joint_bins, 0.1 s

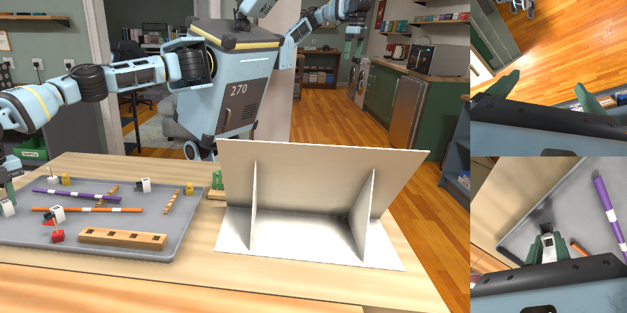R joints 121 110 -121 36 102 -75 -82, 3 -869 898, 0 0 -100, -12 99 0, 22. L joints 19 119 18 109 124 -97 26, 347 430 1230, 0 0 -100, 0 100 0, 110. Torso joints 473. Base. Camera 918 -953 1339, -62 67 -40, 73 68 1

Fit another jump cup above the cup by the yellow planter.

124 129 133 130 127 127 129 1 128 128 128 128 128 128 128 255 128 128 128 128
